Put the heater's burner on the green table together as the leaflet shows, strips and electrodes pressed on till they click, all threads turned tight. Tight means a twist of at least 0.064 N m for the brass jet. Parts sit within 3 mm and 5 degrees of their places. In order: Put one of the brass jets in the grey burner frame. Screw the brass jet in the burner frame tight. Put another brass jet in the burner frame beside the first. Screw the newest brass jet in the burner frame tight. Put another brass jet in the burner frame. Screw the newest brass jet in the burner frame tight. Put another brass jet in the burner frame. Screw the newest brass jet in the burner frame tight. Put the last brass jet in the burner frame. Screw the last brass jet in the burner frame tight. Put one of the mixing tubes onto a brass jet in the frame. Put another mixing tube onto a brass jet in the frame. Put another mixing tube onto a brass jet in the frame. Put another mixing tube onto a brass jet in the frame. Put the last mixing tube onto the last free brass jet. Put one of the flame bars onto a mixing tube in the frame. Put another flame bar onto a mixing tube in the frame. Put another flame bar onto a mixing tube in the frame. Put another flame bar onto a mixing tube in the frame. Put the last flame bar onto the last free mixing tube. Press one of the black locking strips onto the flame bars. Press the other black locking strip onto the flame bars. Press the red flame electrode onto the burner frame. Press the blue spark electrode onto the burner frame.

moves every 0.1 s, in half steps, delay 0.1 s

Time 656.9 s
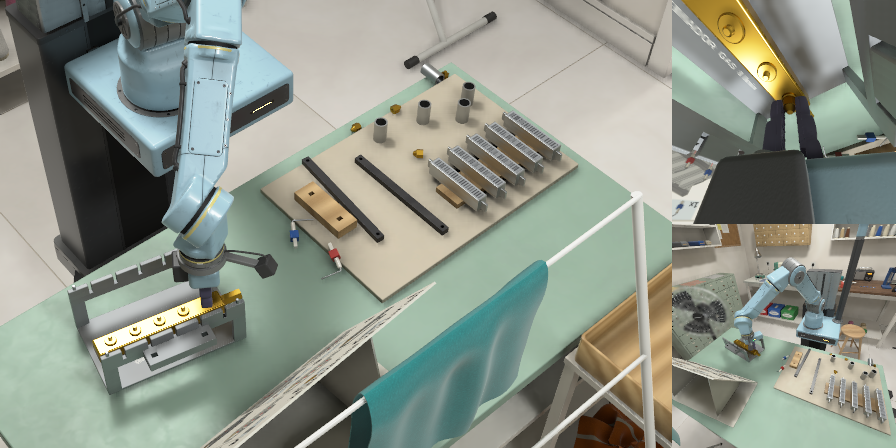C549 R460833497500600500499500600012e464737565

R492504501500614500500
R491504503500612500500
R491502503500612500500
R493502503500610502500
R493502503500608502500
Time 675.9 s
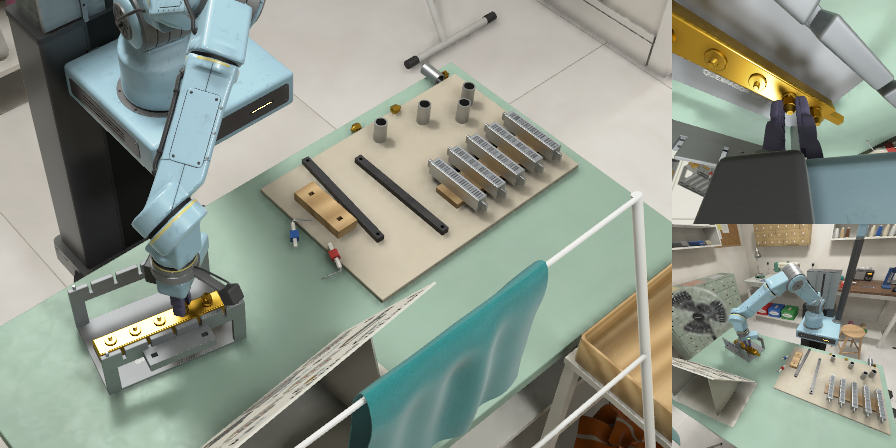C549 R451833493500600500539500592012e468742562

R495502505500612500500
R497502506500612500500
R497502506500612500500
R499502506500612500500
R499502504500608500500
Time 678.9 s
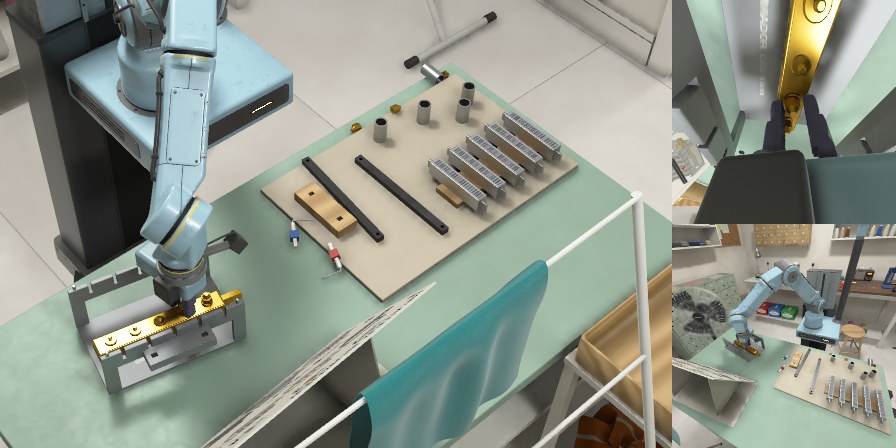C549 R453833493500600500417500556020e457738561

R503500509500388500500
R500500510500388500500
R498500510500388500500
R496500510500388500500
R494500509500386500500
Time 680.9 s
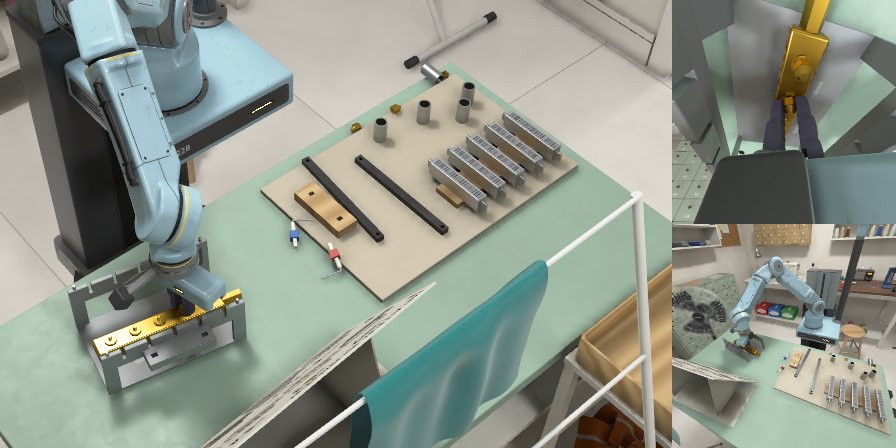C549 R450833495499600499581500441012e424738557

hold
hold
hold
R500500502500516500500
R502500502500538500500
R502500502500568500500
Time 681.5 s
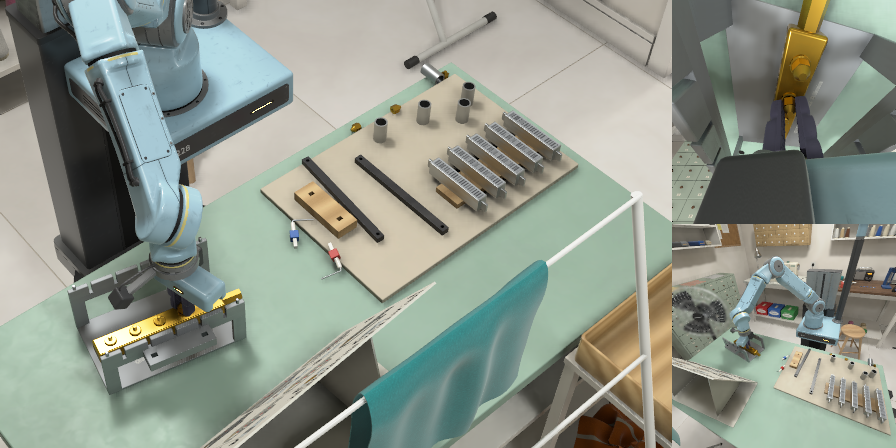C549 R450833495499600499578500437012e425737558

R504500503500594500500
R506500503500608500500
R506500501500612500500
R506500501500610500500
R504500499500614500500
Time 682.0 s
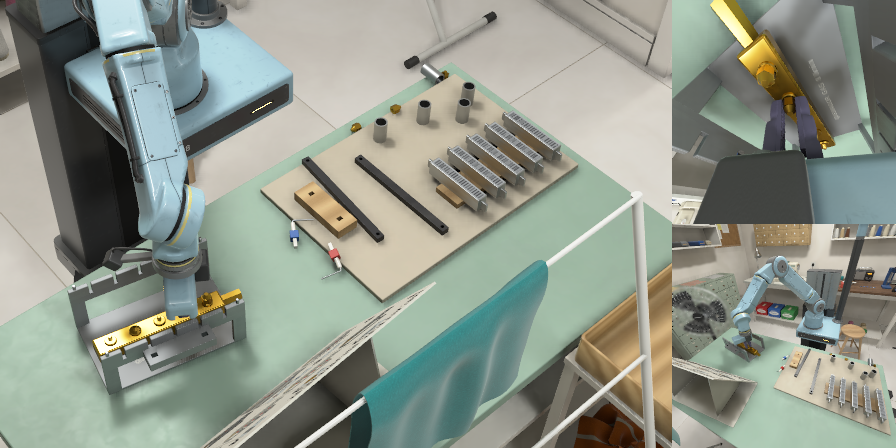C549 R451833496500600500503500400012e433735559

R504500499500612500500
R505500497500614500500
R503500496502614500500
R501500496502614500500
R501500494500614500500
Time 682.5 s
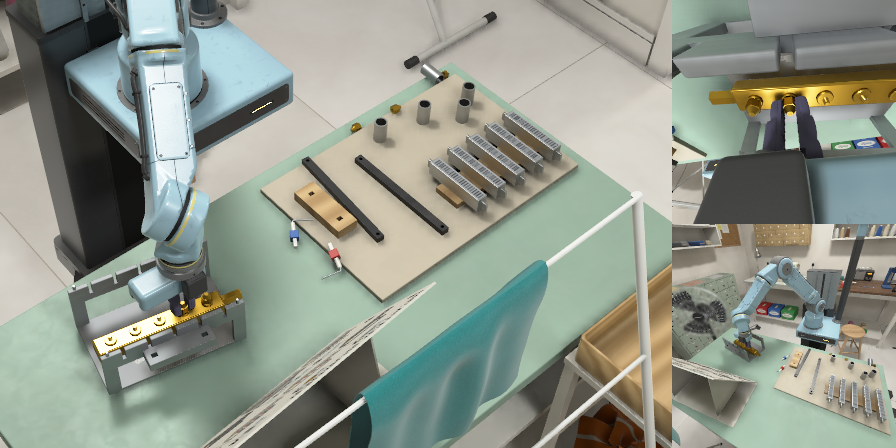C549 R453833495500600500413500450012e444735561

R499500494500614500500
R497500495502612500500
R497500495502610500500
R495500495500614500500
R494500497500614500500
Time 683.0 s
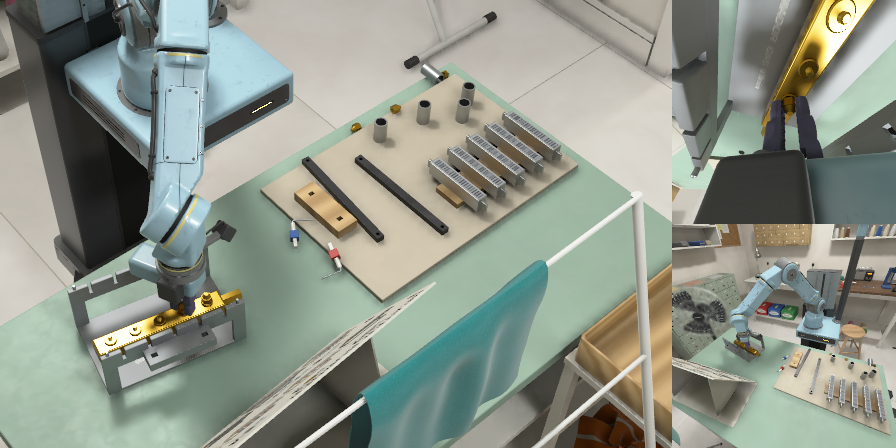C549 R453833493500600500415500553012e455737561

R492500497500614500500
R492500499500614500500
R492500501500612500500
R492500501500612500500
R491500503502614500500
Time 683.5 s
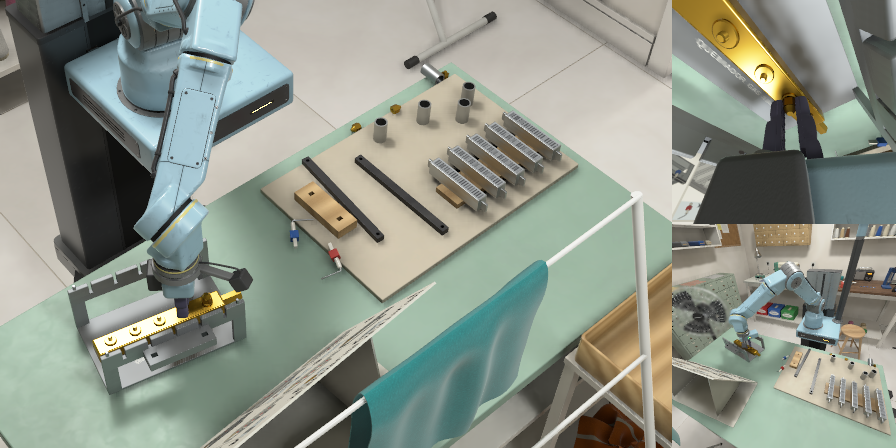C549 R451833493500600500506500600012e466741562

R493500503500612500500e536520502
R493500505500612500500
R495500505500612500500
R495500505500614500500
R497500506500614500500
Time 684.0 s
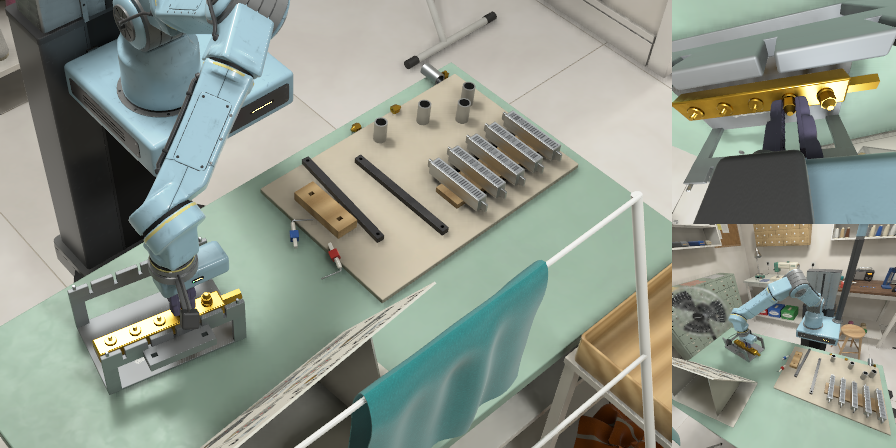C549 R450833494500600500591500542012e477748563

R497500506500610500500
R499500506500602500500
R499500504500576502500
R500500502500548502510
R498500502500524500508
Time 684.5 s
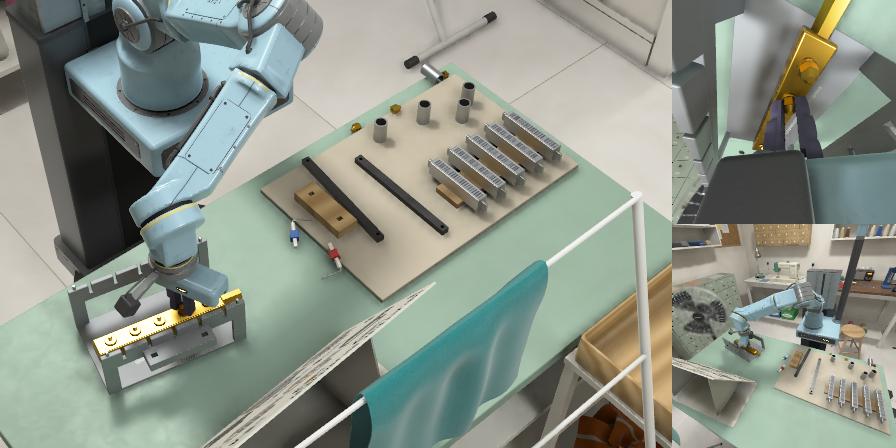C549 R450833495500600500586500449012e488758563

hold
R500500500
hold
R498500502500484500500
R494500501500462500500
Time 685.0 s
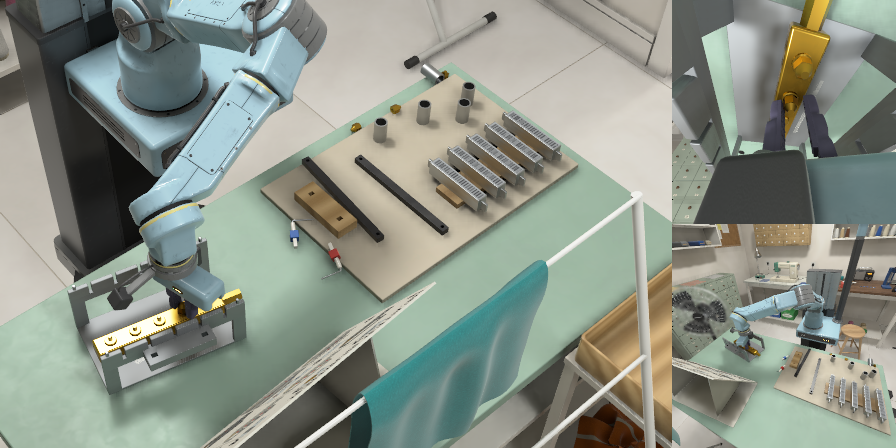C549 R450833495500600500581500442020e489759563

R492498497500432500500
R495498493500406500500
R499500492500394500500
R501500492500390500500
R504500490500388500500
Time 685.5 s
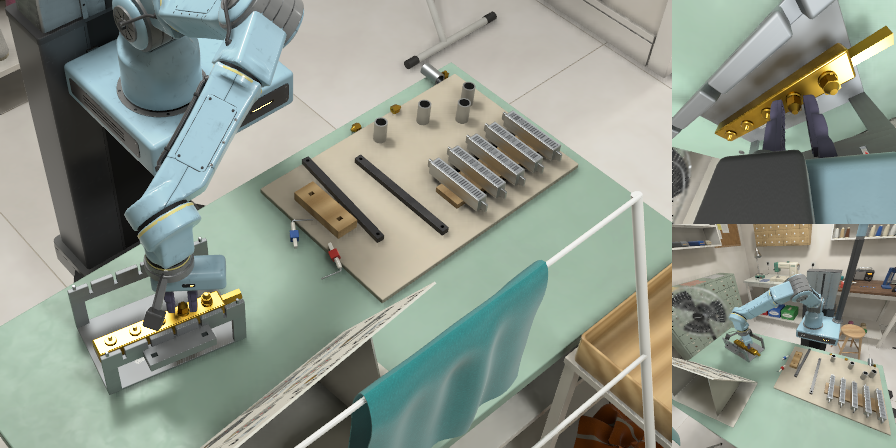C549 R449833494500600500599500517020e481751562

R504498490500388500500
R505500493500390500500
R509500495500388500500
R511500496500386500500
R511498498500386500500
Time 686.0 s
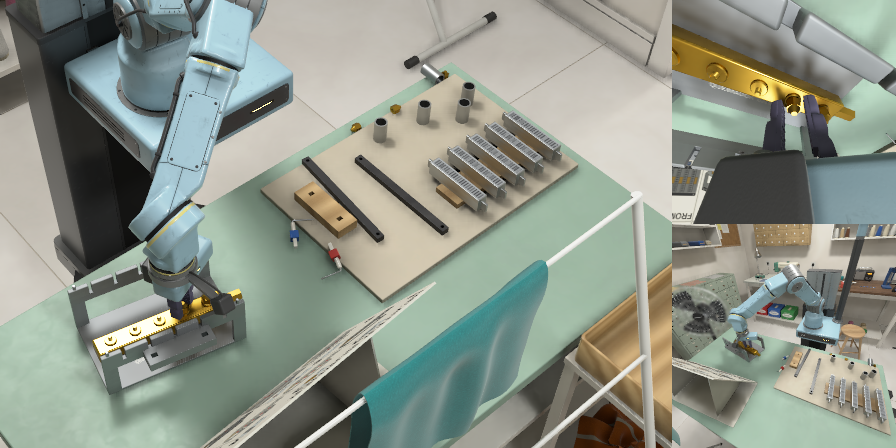C549 R450833492500600500532500595020e469744561

R508500501500386500500
R510500504500386500500
R510500504500388500500
R509500506500386500500
R505500507500388500500
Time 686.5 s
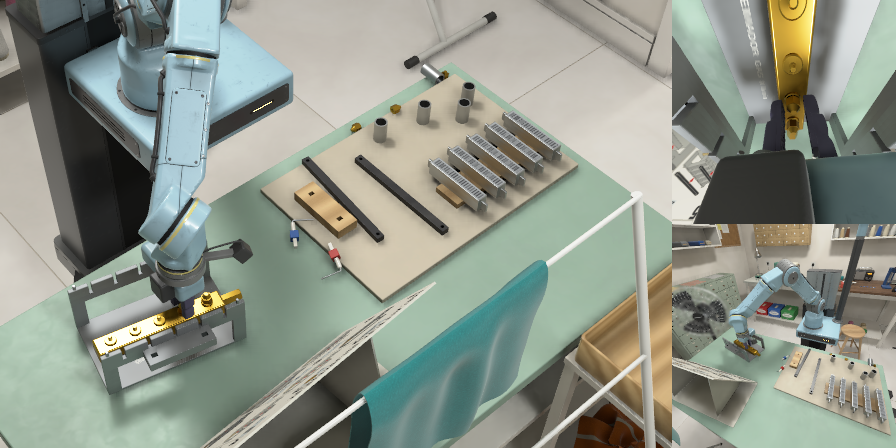C549 R453833492500600500432500573020e458739561

R505500509500386500500
R502500511500388500500
R500500510500390500500
R498498510500388500500
R496500510500386500500
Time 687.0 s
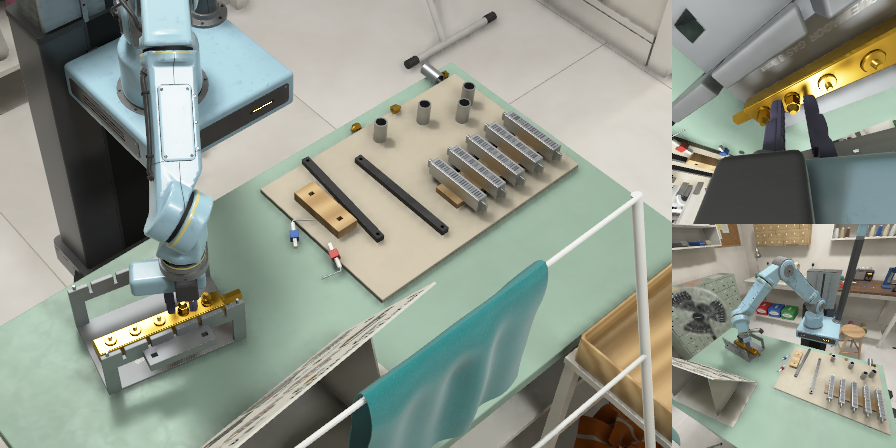C549 R454833495500600500403500474020e447736561

R495500507500388500500
R493500507500386500500
R491500505500386500500
R491500503500386500500
R492500501500388500500
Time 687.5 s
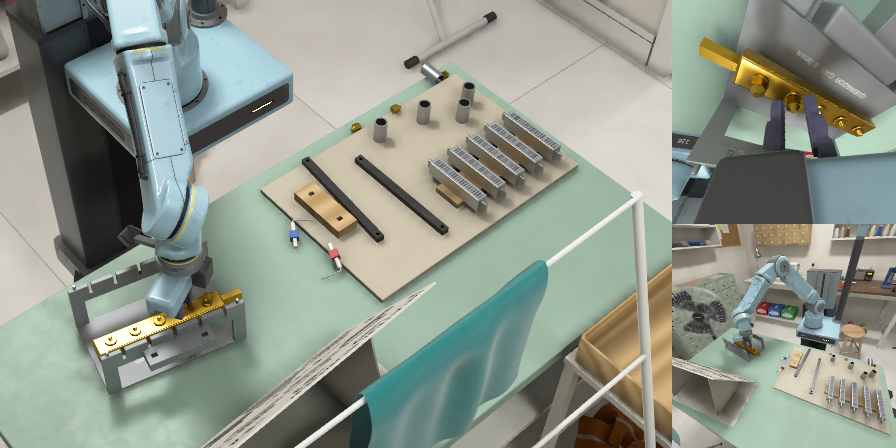C549 R452833496499600500477500403020e436735560

R490500500500388498500
R490502498500392498500
R493500495500398500500
R495500495500422500500
R496500497500450500500
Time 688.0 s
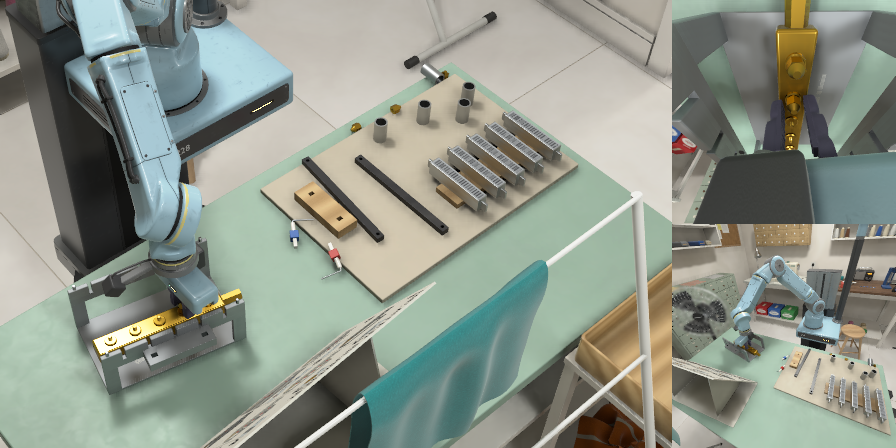C549 R450833496499600500570501429020e426736558

R501500496500476500500
R507500495500492500480
hold
hold
hold
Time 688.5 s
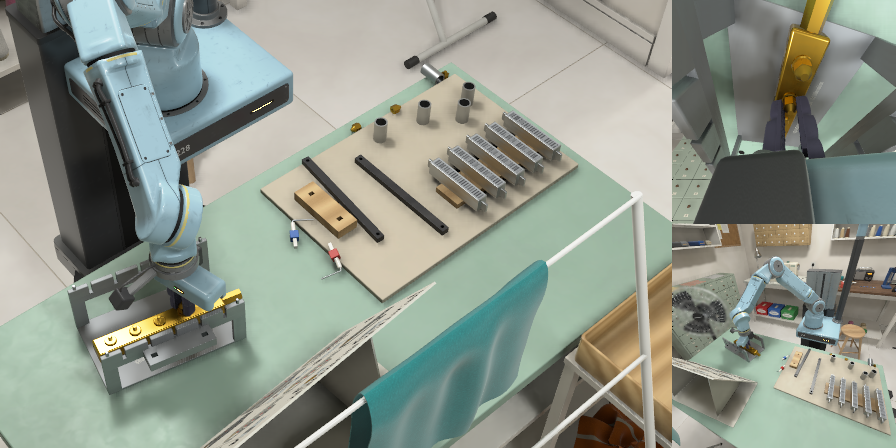C549 R450833495499600500581501441013e424738557

hold
hold
hold
hold
R500500502500518500500
R502500502500538500500
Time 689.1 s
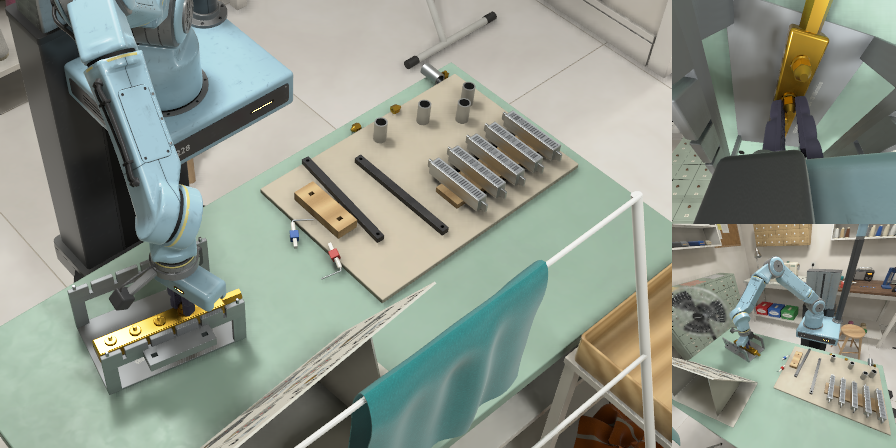C549 R450833495499600500581500441012e424738557

R502500502500566500500
R504500503500594500500
R506500503500608500500
R506500501500614500500
R506500501500614500500
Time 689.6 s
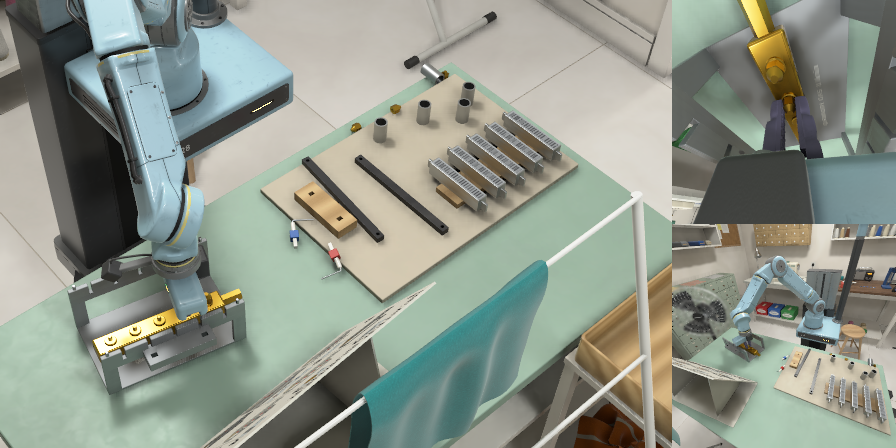C549 R451833496500600500525500403012e430736559

R504500499500614500500
R504500499500616500500
R505500497500614500500
R503500496502614500500
R501500496502614500500
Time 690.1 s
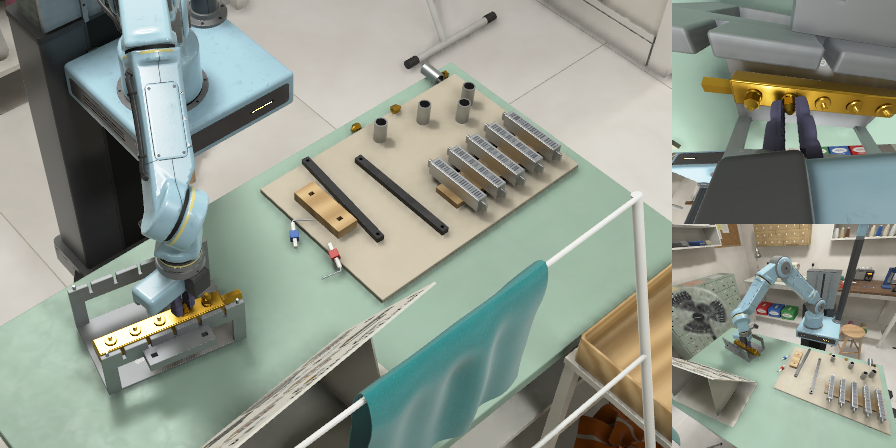C549 R452833495500600499426499433012e441735560

R501500496502614500500
R499500496502610500500
R497500495500614500500
R497500495500614500500
R495500495502612500500
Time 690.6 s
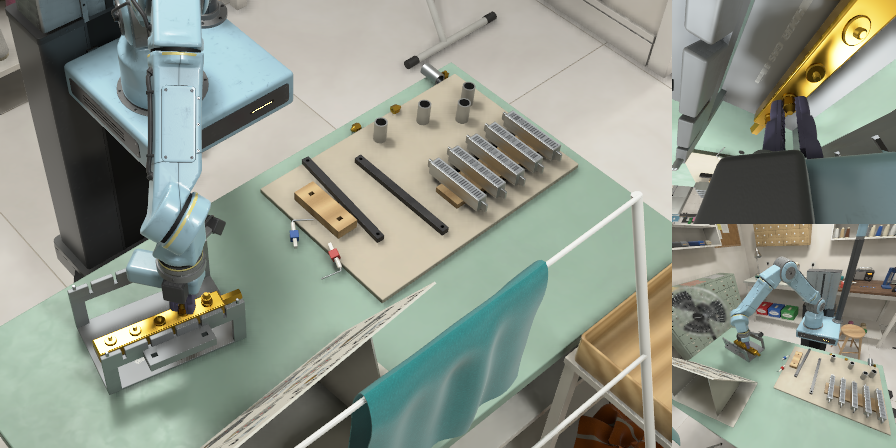C549 R453833494500600499406500535012e452736561

R494500497502614500500
R494500497500612500500
R492500499500614500500
R492500501500614500500
R492500501500614500500
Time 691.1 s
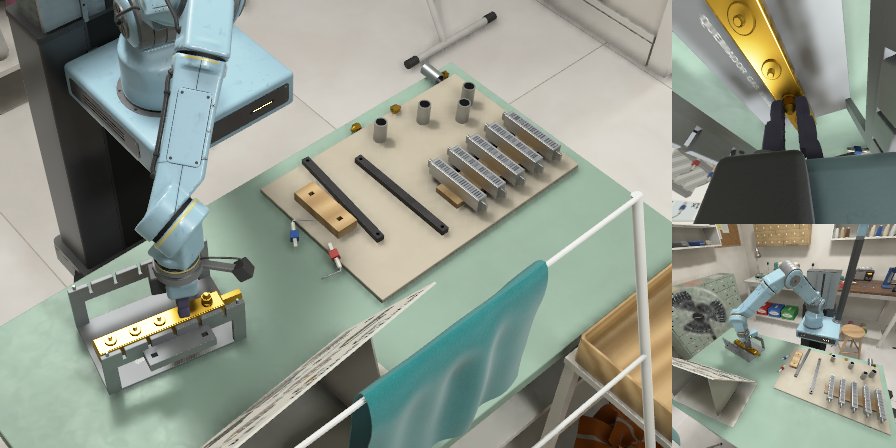C549 R452833493500600500486500599012e464740562

R493500503502612500500
R493500503500612500500
R493500505500612500500
R495500505500614500500
R495500505500614500500
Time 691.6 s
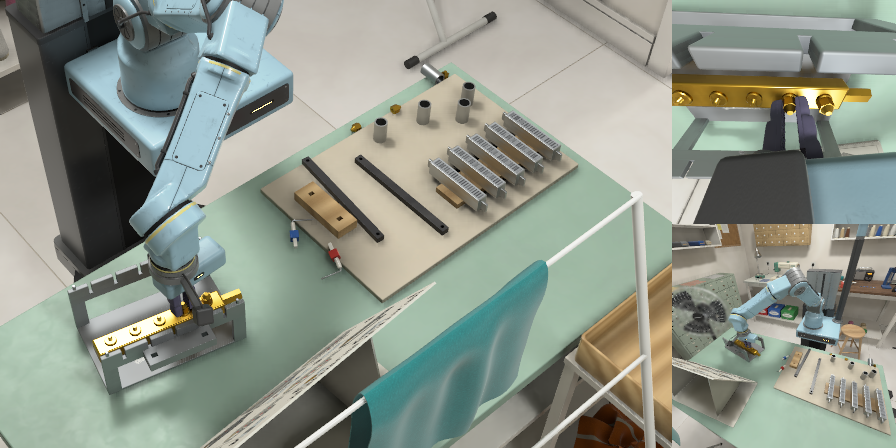C549 R450833493500600500581500559012e475747562

R497500506500612500500
R497500506500608502500
R499500506500600502500
R499500504500578500500
R500500502500552500500
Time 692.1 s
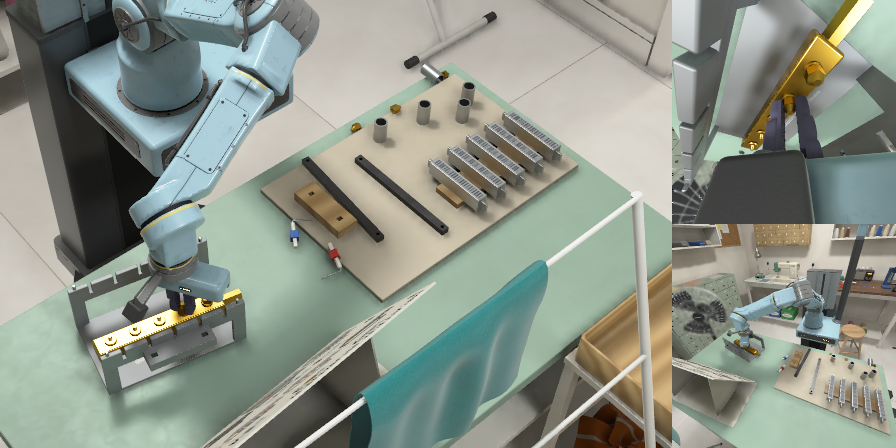C549 R450833495500600500592500460012e487757563

R498500502500526500500
R498500500500508500500
hold
hold
R498500500500500502510
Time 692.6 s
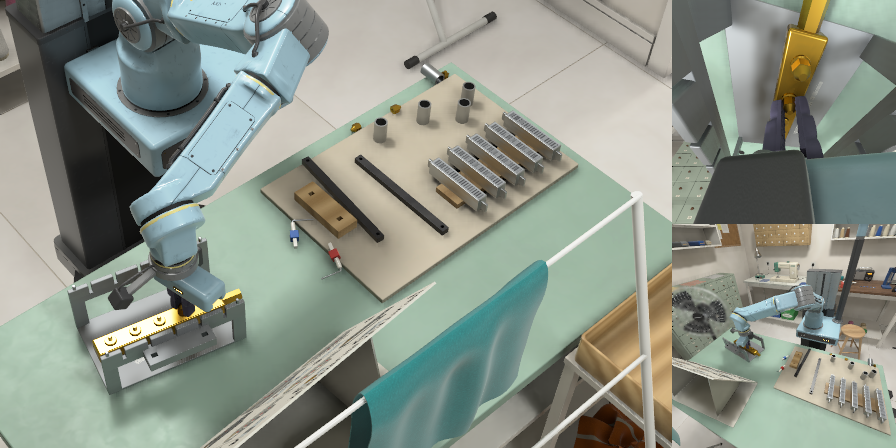C549 R450833495501600500579499439012e490759563

R498500500500500502508
hold
hold
R498494502
R495484503
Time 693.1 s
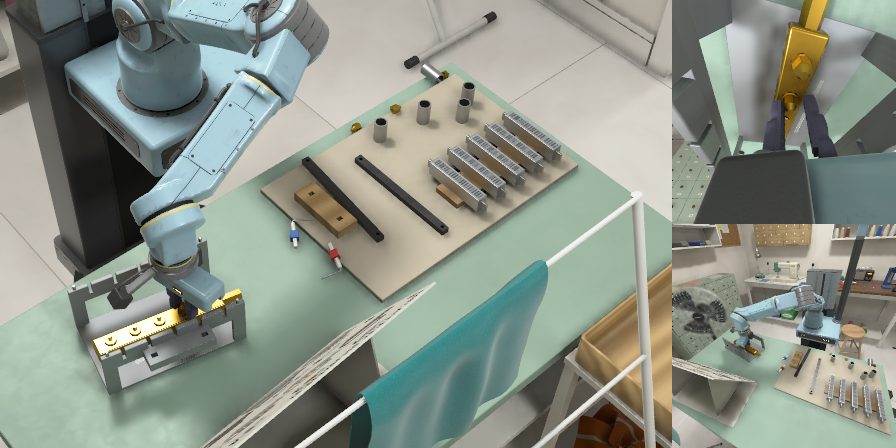C549 R450833495500600499579500439020e490760563

R495462503
R498436502
R508420512502492498500
R525418533504478499500
R545440556504460499503
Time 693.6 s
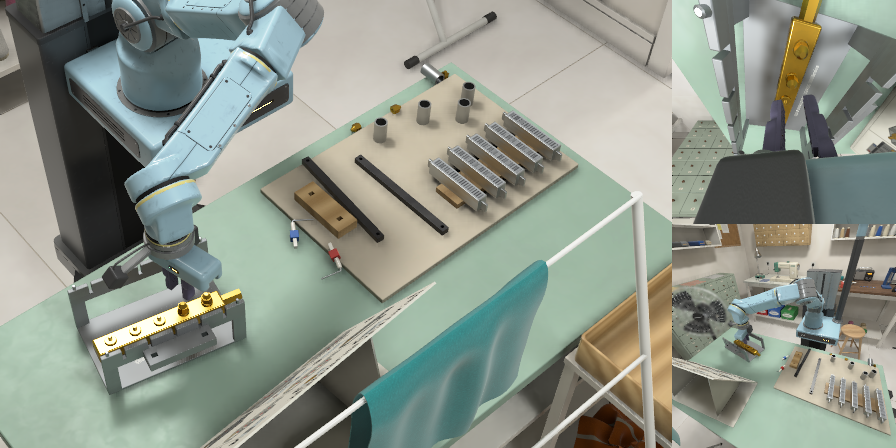C549 R450820497500600500581500441020e487752567

R562478577507446497503
R572504589509436497500e509444579
R575512594509432497500
R575512596510434500500
R575512596510434502500
